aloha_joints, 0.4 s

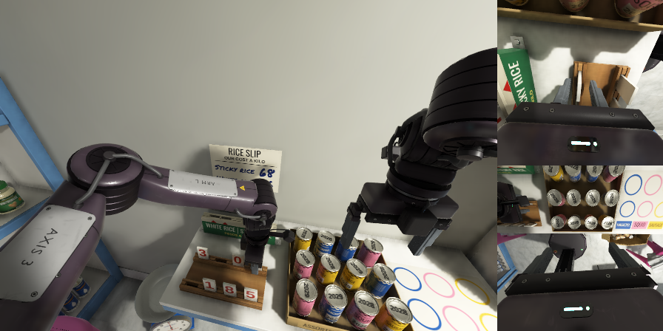R joints -21 140 49 119 -77 47 155, 394 -204 318, 0 0 -100, 0 -100 0, 110. L joints 103 10 -119 87 -64 14 71, 495 26 48, 0 0 -100, -100 10 0, 36. Torso joints 709. Base. Camera 145 9 623, 85 10 -52, 11 -99 0
[1.795, 0.182, -2.070, 1.512, -1.119, 0.241, 1.236, 0.33, -0.365, 2.442, 0.852, 2.072, -1.344, 0.818, 2.707, 1.00, 0.709, 0.000, 0.000, 0.000]

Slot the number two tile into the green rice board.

[1.793, 0.179, -2.072, 1.501, -1.119, 0.245, 1.230, 0.00, -0.365, 2.442, 0.852, 2.072, -1.344, 0.818, 2.707, 1.00, 0.709, 0.000, 0.000, 0.000]
